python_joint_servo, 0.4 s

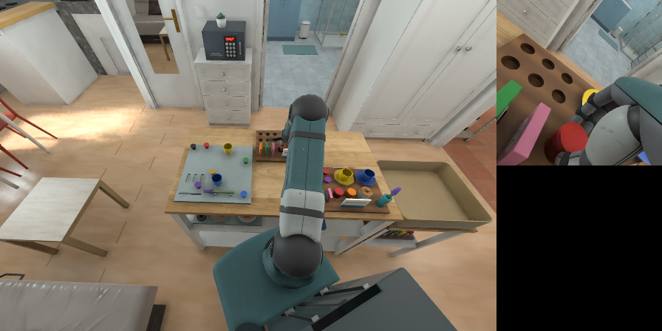R joints 33 57 90 -6 2, 613 -338 855, 3 0 -100, 83 -56 3, 34, tips 15 21 125, 22 71 126, 4 71 125. Torso joints 700. Base. Head -24 53. Camera 8 143 1644, 55 -24 -80, -40 -91 0
arm.servo_j([0.574, 0.994, 1.577, -0.106, 0.027])
arm.gripper.move(0.034)
arm.move_thumb(0.015, 0.021, 0.125)
arm.move_index(0.022, 0.071, 0.126)
arm.move_middle(0.004, 0.071, 0.125)
torso.move(0.700)
base.move(0.000, 0.000, 0.000)
head.move(-0.416, 0.920)

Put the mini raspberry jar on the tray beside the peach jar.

arm.servo_j([0.575, 0.993, 1.581, -0.109, 0.026])
arm.move_thumb(0.015, 0.020, 0.125)
arm.move_index(0.021, 0.072, 0.126)
arm.move_middle(0.004, 0.072, 0.125)
